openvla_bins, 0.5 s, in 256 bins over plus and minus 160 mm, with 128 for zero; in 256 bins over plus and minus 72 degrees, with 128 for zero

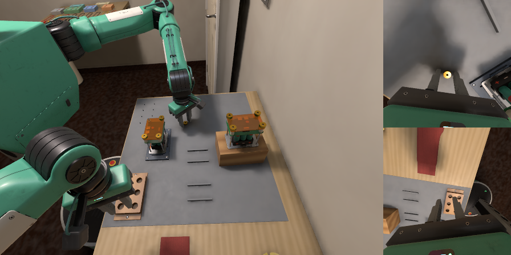R -164 179 414, 7 66 75, -93 31 -18, 28. L -27 -26 790, 7 66 75, -75 53 -40, 33. Base. Camera 592, -7 -66 -75

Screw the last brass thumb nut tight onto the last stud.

128 128 128 128 128 128 64 128 128 128 128 128 128 0 128 128 128
